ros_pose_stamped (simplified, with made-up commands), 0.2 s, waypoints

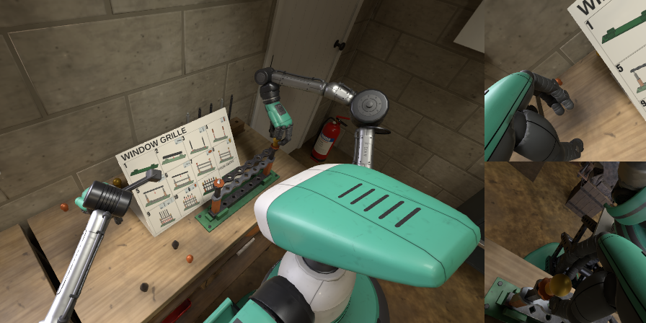R 438 -336 230, -1 2 -100, -100 5 1, 29, tips 15 25 125, 24 69 126, 7 69 125, -9 40 66, -21 39 60. L 523 236 213, 1 -2 -100, -100 1 -1, 39, tips 15 -20 124, 24 -74 126, 7 -74 125, -10 -40 66, -21 -39 59. Base. Camera 98 322 815, 41 -57 -71, -71 -69 15
right_pose: {position: {x: 0.4383, y: -0.3361, z: 0.2303}, orientation: {x: -0.690, y: 0.723, z: 0.010, w: 0.004}}
right_gripper: {position: 0.0291}
right_thumb: {thumb_x: 0.0147, thumb_y: 0.0249, thumb_z: 0.1248}
right_index: {index_x: 0.0240, index_y: 0.0689, index_z: 0.1257}
right_middle: {middle_x: 0.0066, middle_y: 0.0691, middle_z: 0.1253}
right_ring: {ring_x: -0.0095, ring_y: 0.0399, ring_z: 0.0663}
right_little: {little_x: -0.0215, little_y: 0.0390, little_z: 0.0598}
left_pose: {position: {x: 0.5226, y: 0.2356, z: 0.2132}, orientation: {x: 0.703, y: -0.711, z: 0.010, w: 0.002}}
left_gripper: {position: 0.0391}
left_thumb: {thumb_x: 0.0154, thumb_y: -0.0199, thumb_z: 0.1243}
left_index: {index_x: 0.0240, index_y: -0.0737, index_z: 0.1256}
left_middle: {middle_x: 0.0067, middle_y: -0.0742, middle_z: 0.1255}
left_ring: {ring_x: -0.0100, ring_y: -0.0402, ring_z: 0.0658}
left_little: {little_x: -0.0213, little_y: -0.0388, little_z: 0.0594}
base: {forward: 0.0000, left: 0.0000, turn_left: 0.000}

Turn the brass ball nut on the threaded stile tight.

right_pose: {position: {x: 0.4377, y: -0.3357, z: 0.2283}, orientation: {x: -0.548, y: 0.836, z: 0.011, w: 0.004}}
right_gripper: {position: 0.0091}
right_thumb: {thumb_x: 0.0162, thumb_y: 0.0372, thumb_z: 0.1218}
right_index: {index_x: 0.0230, index_y: 0.0622, index_z: 0.1243}
right_middle: {middle_x: 0.0061, middle_y: 0.0642, middle_z: 0.1238}
right_ring: {ring_x: -0.0095, ring_y: 0.0399, ring_z: 0.0643}
right_little: {little_x: -0.0210, little_y: 0.0389, little_z: 0.0583}
left_pose: {position: {x: 0.5227, y: 0.2351, z: 0.2132}, orientation: {x: 0.703, y: -0.711, z: 0.010, w: 0.002}}
left_gripper: {position: 0.0395}
left_thumb: {thumb_x: 0.0154, thumb_y: -0.0200, thumb_z: 0.1243}
left_index: {index_x: 0.0242, index_y: -0.0742, index_z: 0.1256}
left_ring: {ring_x: -0.0104, ring_y: -0.0406, ring_z: 0.0651}
left_little: {little_x: -0.0208, little_y: -0.0385, little_z: 0.0586}
base: {forward: 0.0001, left: 0.0000, turn_left: 0.000}
